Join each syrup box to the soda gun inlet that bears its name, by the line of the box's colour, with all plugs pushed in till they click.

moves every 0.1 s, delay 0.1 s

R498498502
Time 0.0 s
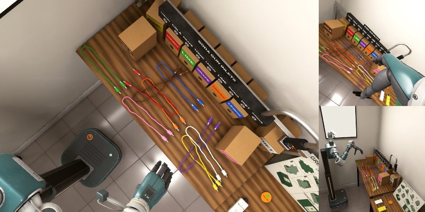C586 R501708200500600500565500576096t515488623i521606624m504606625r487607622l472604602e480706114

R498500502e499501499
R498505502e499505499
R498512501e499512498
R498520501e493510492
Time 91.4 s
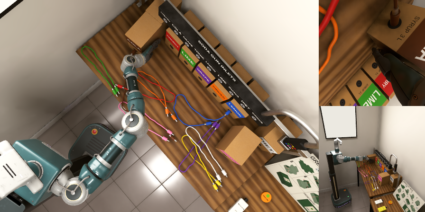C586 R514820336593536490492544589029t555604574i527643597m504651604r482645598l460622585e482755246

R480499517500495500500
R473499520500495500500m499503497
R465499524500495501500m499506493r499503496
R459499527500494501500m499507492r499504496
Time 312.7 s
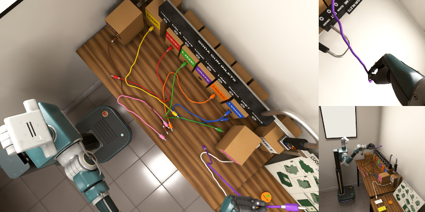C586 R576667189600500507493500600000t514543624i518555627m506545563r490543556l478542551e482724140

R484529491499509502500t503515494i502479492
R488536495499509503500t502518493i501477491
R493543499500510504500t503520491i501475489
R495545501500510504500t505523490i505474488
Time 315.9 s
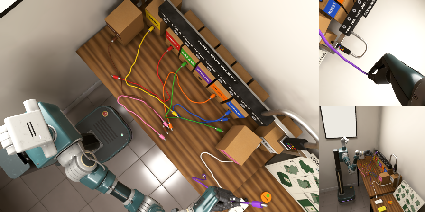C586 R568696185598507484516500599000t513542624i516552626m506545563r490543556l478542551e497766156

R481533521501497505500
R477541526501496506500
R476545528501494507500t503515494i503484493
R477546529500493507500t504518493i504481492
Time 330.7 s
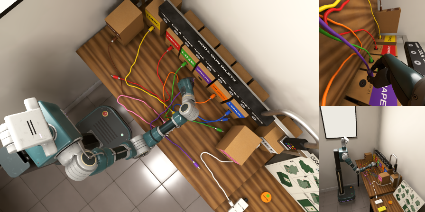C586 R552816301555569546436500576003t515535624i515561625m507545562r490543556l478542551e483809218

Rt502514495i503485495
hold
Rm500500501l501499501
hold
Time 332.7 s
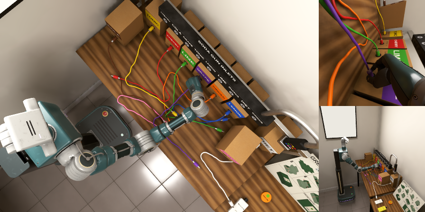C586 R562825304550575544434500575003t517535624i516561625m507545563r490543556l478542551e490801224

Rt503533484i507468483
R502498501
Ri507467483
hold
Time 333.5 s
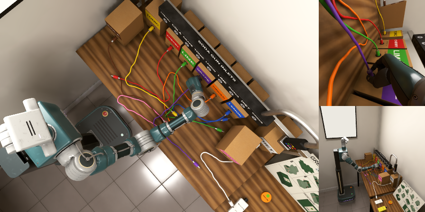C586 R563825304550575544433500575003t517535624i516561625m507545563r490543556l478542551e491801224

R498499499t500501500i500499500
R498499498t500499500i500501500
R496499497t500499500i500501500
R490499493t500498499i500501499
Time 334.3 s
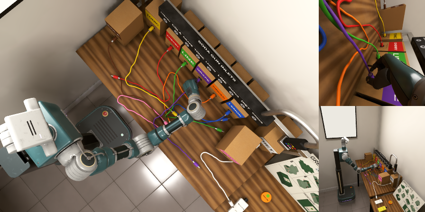C586 R558825300550574544434500575010t517531624i515565625m507545563r490543556l478542551e487805220

Rt499497500m500498507r500498506l500499503
Rm500499508r500499505l501497504
Rm500500507l501498505
Rm500500505r500500502l500500503
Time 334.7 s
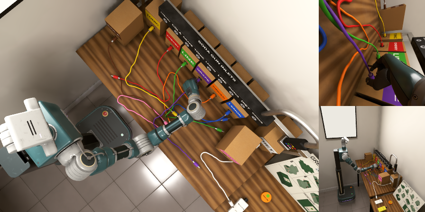C586 R558825301550574544434500575012t516528624i515566625m507543570r490541561l479539555e487805220

Rt499500500m500500502r500500502l500500503
Rm499500502r500500502
Rr500500502
Rr500500502l501500501
R498499500t500504500i500496500r500499502
R498498500
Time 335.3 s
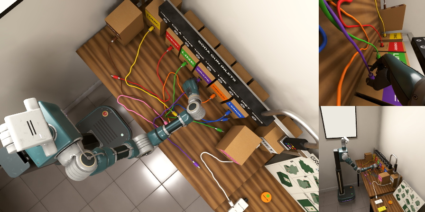C586 R558825300550574544434500575012t515527624i515566625m506543574r490541565l479539559e487805220

Ri500496500
Rt500503500i500495500
R498499501i500495500
Rt500503500i501495500
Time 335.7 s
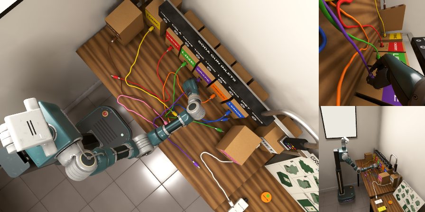C586 R558825300550574544434500575005t515532624i516561626m506543574r490540566l479539559e487805220

R501498502t500503500i501495500
R505497503t500503501i500501500
R508497505t500505498i501492497
R510496507t499505498m500500499r500500499l500500499
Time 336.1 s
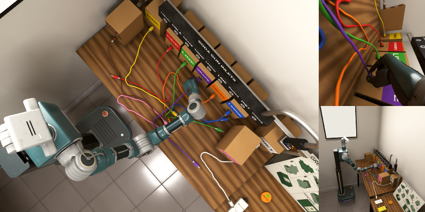C586 R559824301550575544434500575001t517534625i516558626m506543574r490540566l479539559e488804220

R511497508m500500498r500500498
R511497508
R510497507m500500498l500500499
R510496506
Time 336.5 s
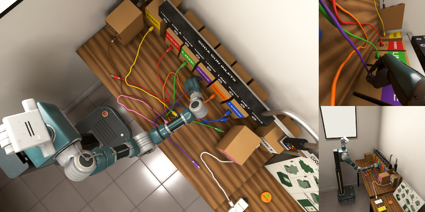C586 R560824302549575544433500574001t518534624i517557625m506543573r490540564l479539558e490802223

R511496506
hold
hold
hold
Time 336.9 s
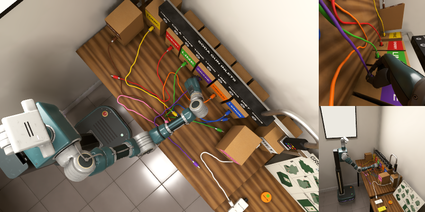C586 R560824303548576544433500574001t519534624i517558625m506543572r490540564l478539558e490801223

R509498504t496505499
R497502498t499503499i501494498
R487505491t504500500i501500500
R487505491t504499500i501501500
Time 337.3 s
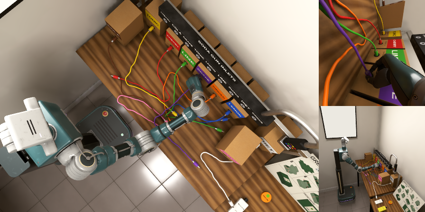C586 R562823304550574545434500575003t516533624i516560626m506543571r490540564l478539558e491801224

R492501494t504499500i501501500
R495490498t501498500i500501500
R493482498t500496500i500505500
R484475498t498494500i499507499m500500501r500500501l500500501e497503499
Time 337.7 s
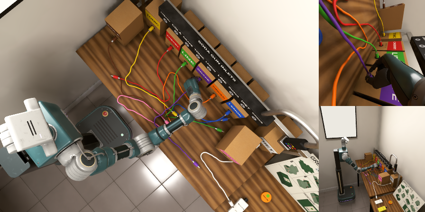C586 R559822301550574544434500575006t520531624i517561626m506543571r490540564l478539558e488804221

R477474497t497495500m500500502r500500502e494507498
R476478498t496497500i498504500l500500502
R482486498m500500502
R490492500l501500501
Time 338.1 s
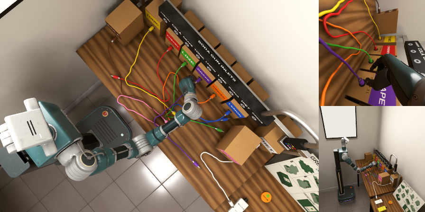C586 R551813300550574544434500575015t516526624i516568625m506543573r490540566l478539559e486806219

Rt499499500
hold
hold
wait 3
R496495488501504499500
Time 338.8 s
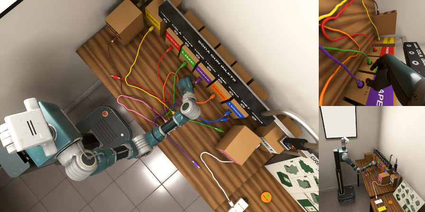C586 R550812301550574544434500575016t515525624i515569626m506543574r490540566l479539560e486807219

R493491475501509499500
R489486459502515498500
R488483452502519497500e477519470
R489485448502520497500e474518471
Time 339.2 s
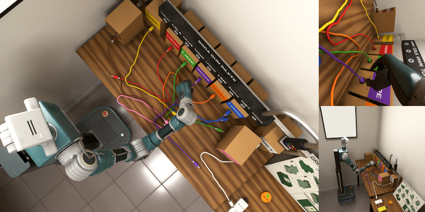C586 R548808289558572538446500584016t515525624i515569626m506543574r490540566l479539560e479813209

R492489449501521497500e475515474
R496495451500521498500e476512476
R499499452500521499500e477511479
R502503454500521500500e477509483
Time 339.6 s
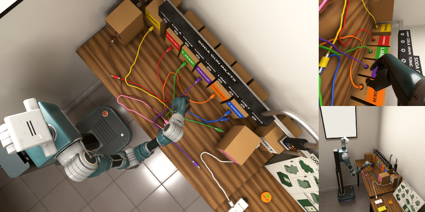C586 R545804270568570523468500595016t515525624i515569626m506543574r490540566l479539560e471818201

R504507455500521500500e477509486
R505508455499521500500e477508488
R506509455499521500500e478507491
R506508455499521500500e479506493
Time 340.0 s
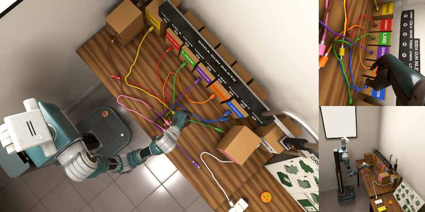C586 R547806248572569500500500600016t515525624i515569626m506543574r490540566l479539560e459822194

R506509455500521500500e480506495
R505508455500521500500e482505497
R506508455499522500500e484504500
R506508455499521500500e486503501
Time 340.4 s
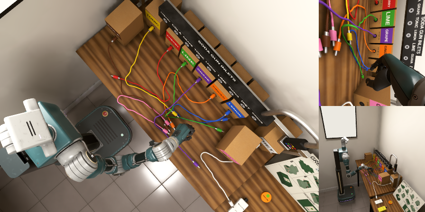C586 R550810231569570482526499597016t515525624i515569626m506543574r490540566l479539560e453824193

R506508455500521500500e488503499
R506509455500521500500e492500487
R507511455499521500500e494499487
R508518457499519500500
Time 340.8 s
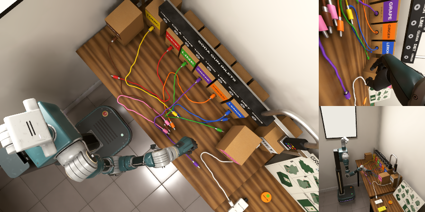C586 R552813212561570462553500585016t515525624i515569626m506543574r490540566l479539560e449824191

R508525462500517500500
R506526475500511500500e490501494
R504523487e493498484
R502513495499501499500e496497485
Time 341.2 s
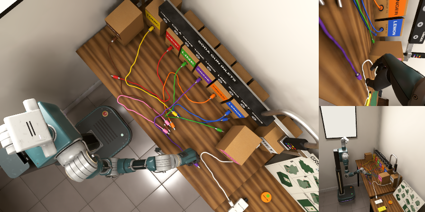C586 R555822196551570450571500571016t515525624i515569626m506543574r490540566l479539560e445825190

hold
R499499501
hold
hold
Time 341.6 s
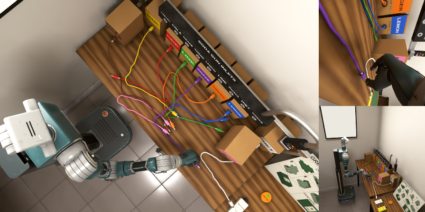C586 R556825195551569448571500570016t515525624i515569626m506543574r490540566l479539560e444824186

R499500500
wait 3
R503507494499499499500
R508516488498499498500
R508521488498499498500
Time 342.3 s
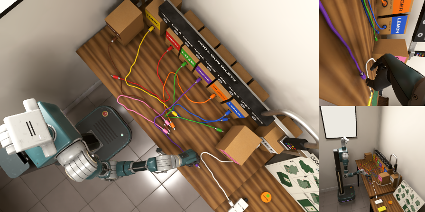C586 R557826195551569449571500571016t515525624i515569626m506543574r490540566l479539560e443824186

R505519493
R501512498
hold
hold
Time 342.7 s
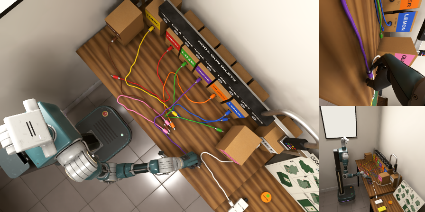C586 R559834191553567448570500571016t515525624i515569626m506543574r490540566l479539560e442824184

R499500500
hold
Ri500499500
Rt501500501
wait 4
Rt501507500i500494500
hold
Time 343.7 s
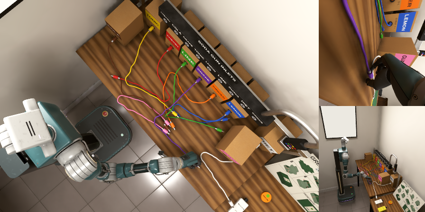C586 R559834191553567448570500571015t514525625i515569626m506543574r490540566l479539560e442824184

Ri500493500
Rt501507499i501493499
Rt501506499i501493499
Rt501502499i501497499
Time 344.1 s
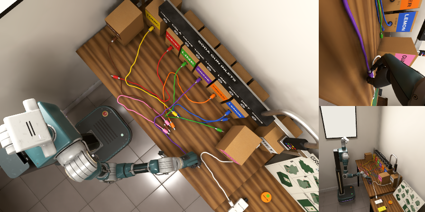C586 R559834191553567448570500571006t514532625i515562626m506543574r490540566l479539560e442824184

Rt502514495i503485495m500500498r500500499l500500499
Rt503527489i505472488m500500497r500500497l500500497
Rt504535483i507464481m500500497
Rm500500497r500500497l501500497
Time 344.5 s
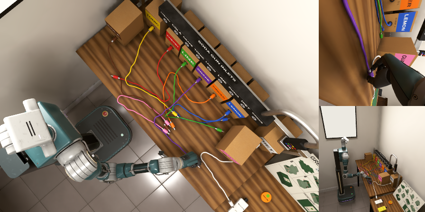C586 R560834191553567448570500571002t514535624i516560625m506543572r490540563l479539557e442824184

Rm500500497r500500497l501501497
Rm500500497
R498494501500499500500t506533484i507466482m500500497r500500497l500500498
R496482502500498500500m500500497r500501497l500500498
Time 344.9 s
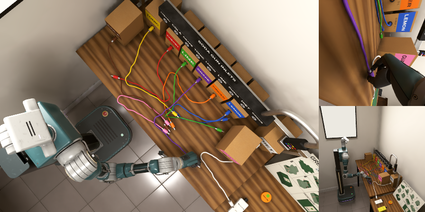C586 R559834191553567448570500572002t514535624i516560625m506544568r490540560l479540554e442824183

R492467506500496500500t505530486i506468484m500500497l500500498
R486455511500492500500t504522491i504475489m500500497r500501497l500501498
R480449516501488501500t503514496i503483494m500500497l500501498e511492481
R477448519501486501500t504516495i502481493m500500497r500501498e514491480
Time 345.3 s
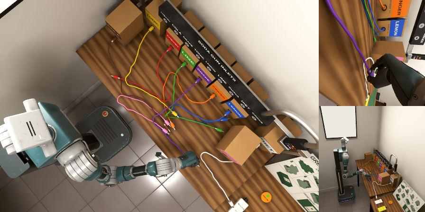C586 R556821194557567452564500577002t514535624i518560626m506544565r490541557l479540552e444822179

R476450521501484502500t504520493i501477491m500501498l500501499e517489480
R476451522501482501500t505525490i503475489r499502499e521486480
R478452523501481501500t505528488i503472486
R479455523500480500500t506531486i503469484
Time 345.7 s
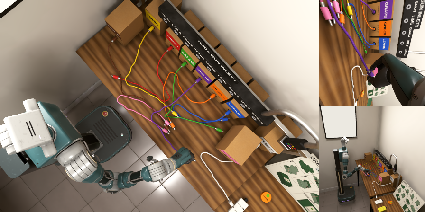C586 R547801203565569467545500589003t515534624i517560626m506545562r490542556l478542551e450818172

R480457523500480500500t506534483i507467482
R480458523500479500500
R481458522500479500500
R481458522500479500500e535479495
